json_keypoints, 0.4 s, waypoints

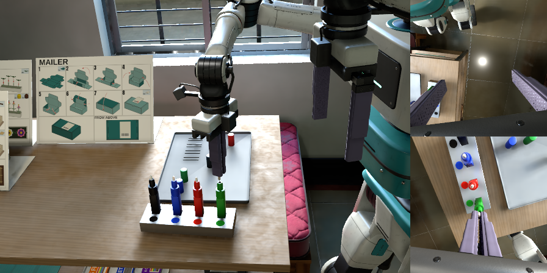R 464 -81 956, 0 0 -100, -65 -76 0, 4. L 310 207 1200, 0 0 -100, 0 100 0, 128. Base. Camera 599 831 1591, -10 -86 -51, -99 16 -7
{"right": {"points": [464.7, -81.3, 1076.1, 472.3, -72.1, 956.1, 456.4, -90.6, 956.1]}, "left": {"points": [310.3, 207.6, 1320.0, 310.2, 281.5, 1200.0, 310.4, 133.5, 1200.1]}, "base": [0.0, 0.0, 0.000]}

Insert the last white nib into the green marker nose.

{"right": {"points": [465.2, -80.9, 1066.1, 471.0, -73.9, 946.0, 457.7, -88.8, 946.2]}, "left": {"points": [309.6, 207.2, 1320.6, 309.5, 281.1, 1200.6, 309.8, 133.1, 1200.7]}, "base": [-0.7, -0.1, 0.000]}
